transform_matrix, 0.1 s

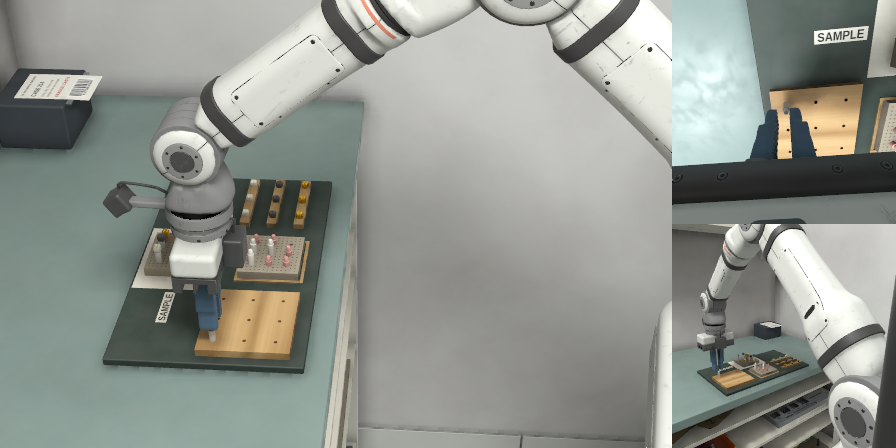R 654 72 63, 1 0 -100, 19 -98 0, 12. Base. Camera 271 876 815, 23 -78 -58, -96 -27 -2
matrix: 0.981 0.192 0.010 0.654 0.192 -0.981 0.000 0.072 0.010 0.002 -1.000 0.063; gripper: 0.012
base: 0.000 0.000 0.000

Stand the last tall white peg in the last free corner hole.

matrix: 0.981 0.192 0.010 0.655 0.192 -0.981 0.001 0.071 0.010 0.001 -1.000 0.060
